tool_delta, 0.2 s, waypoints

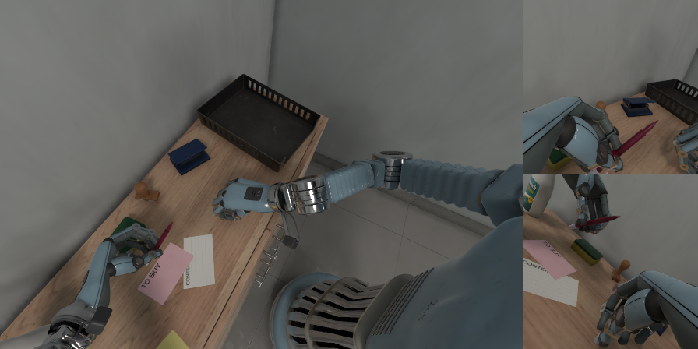R -43 596 224, -2 100 -2, -96 -2 26, 0, tips 16 75 126, 25 91 127, 7 93 127, -11 91 122, -28 93 106. L -202 525 119, 67 69 27, 51 -17 -84, 6, tips 16 -76 126, 25 -98 127, 7 -98 127, -11 -97 122, -28 -97 106. Camera 1448, 5 86 51, 100 -6 0

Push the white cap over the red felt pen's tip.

R497500475495509505499t500504499i499498499m500497499r500500500l500500500 L506499507500500500495t500496499i500503499m500501499r500501500l500500500
